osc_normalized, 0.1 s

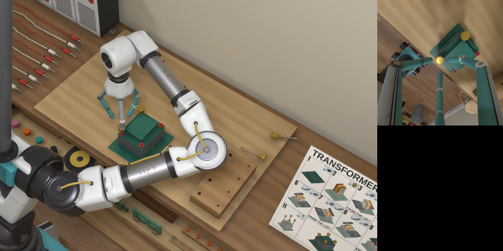R 421 -107 968, 1 1 -100, 28 -96 -1, 44, tips 0 -28 200, 25 14 199, -24 14 199. Base. Camera -334 -824 2343, 51 31 -80, 60 -80 6

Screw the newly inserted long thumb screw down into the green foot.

[0.007, -0.002, -0.027, 0.001, 0.001, 0.311, 0.50, 0.000, 0.000, 0.000, 0.000, 0.000, 0.000, 0.000, 0.000, 0.000, 0.000, 0.000, 0.000]
